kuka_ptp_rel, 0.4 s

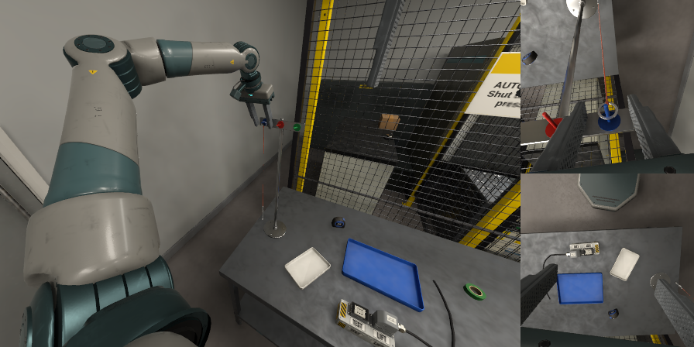R joints 155 3 -112 71 -25 101 -119, 441 52 1607, 0 0 -100, 0 100 0, 128. L joints -30 127 36 87 -73 67 -149, 682 525 1409, 46 9 -88, -19 98 0, 54. Torso joints 879. Camera 123 62 1625, 64 55 -54, 65 -76 0

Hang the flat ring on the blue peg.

R: PTP_REL {A1 0.08, A2 0.07, A3 0.02, A4 0.14, A5 0.03, A6 -0.04, A7 0.05}
L: PTP_REL {A1 4.30, A2 0.22, A3 0.20, A4 0.44, A5 1.57, A6 4.00, A7 -0.33}
